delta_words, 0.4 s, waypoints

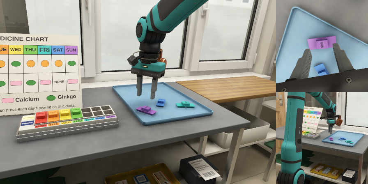R 42 250 684, -1 100 0, -89 -1 46, 44. Camera 331, 2 34 94, 100 -5 0

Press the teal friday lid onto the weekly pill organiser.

R right 166 down 11 away 73 ccw 30 tipright 1
